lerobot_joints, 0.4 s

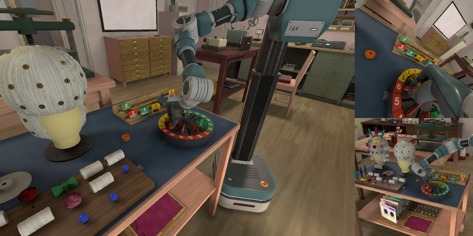R joints 45 61 -70 79 -120 109 -17, 380 -477 66, -11 -7 -99, -81 -57 13, 0, tips 15 35 124, 17 52 126, 6 45 63, -10 43 56, -22 42 51. Torso joints 742. Base. Camera 943 -396 414, -86 -9 -50, -13 99 4
{"j1.pos": 45.1, "j2.pos": 61.4, "j3.pos": -69.9, "j4.pos": 78.7, "j5.pos": -119.8, "j6.pos": 109.3, "j7.pos": -17.3, "grip.pos": 0, "thumb_x.pos": 15.2, "thumb_y.pos": 35.2, "thumb_z.pos": 124.3, "index_x.pos": 17.3, "index_y.pos": 51.5, "index_z.pos": 125.6, "middle_x.pos": 6.2, "middle_y.pos": 44.7, "middle_z.pos": 62.6, "ring_x.pos": -10.1, "ring_y.pos": 42.7, "ring_z.pos": 55.6, "little_x.pos": -22.0, "little_y.pos": 42.0, "little_z.pos": 51.1, "t1.pos": 741.7, "forward.pos": 0.0, "left.pos": 0.0, "turn_left.pos": 0.0}

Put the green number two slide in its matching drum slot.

{"j1.pos": 45.2, "j2.pos": 71.0, "j3.pos": -69.2, "j4.pos": 84.5, "j5.pos": -119.4, "j6.pos": 108.0, "j7.pos": -22.8, "grip.pos": 9, "thumb_x.pos": 14.9, "thumb_y.pos": 31.0, "thumb_z.pos": 124.3, "index_x.pos": 15.5, "index_y.pos": 62.9, "index_z.pos": 124.9, "middle_x.pos": 6.2, "middle_y.pos": 43.5, "middle_z.pos": 69.1, "ring_x.pos": -10.0, "ring_y.pos": 40.7, "ring_z.pos": 62.3, "little_x.pos": -21.7, "little_y.pos": 40.6, "little_z.pos": 56.7, "t1.pos": 741.7, "forward.pos": -0.1, "left.pos": -0.1, "turn_left.pos": 0.0}
